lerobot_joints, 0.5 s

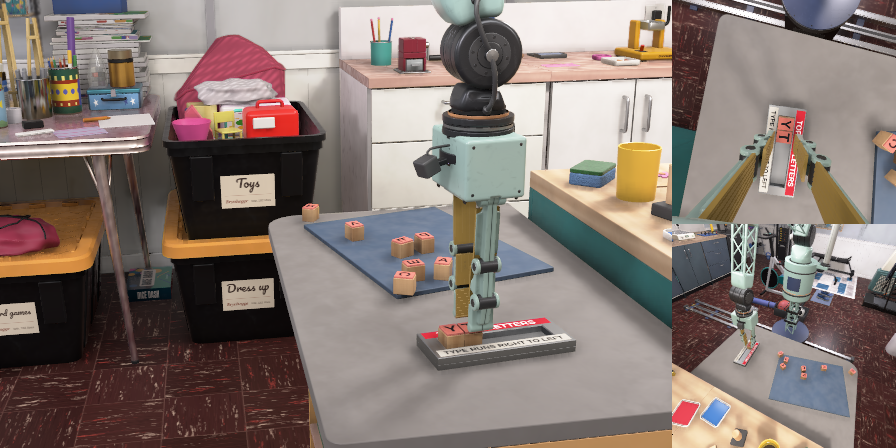R joints 2 61 102 0 16 -8, 798 -26 777, 0 0 -100, -11 99 0, 38. Torso joints 251. Base. Camera 466 -1060 1225, 14 95 -29, 99 -15 -2
{"j1.pos": 1.9, "j2.pos": 61.1, "j3.pos": 102.4, "j4.pos": -0.1, "j5.pos": 16.2, "j6.pos": -8.3, "grip.pos": 22, "t1.pos": 250.9, "forward.pos": 0.0, "left.pos": 0.0, "turn_left.pos": 0.0}

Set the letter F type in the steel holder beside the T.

{"j1.pos": -3.4, "j2.pos": 58.1, "j3.pos": 103.4, "j4.pos": -0.1, "j5.pos": 18.8, "j6.pos": -23.4, "grip.pos": 22, "t1.pos": 250.8, "forward.pos": 0.0, "left.pos": -0.1, "turn_left.pos": 0.0}
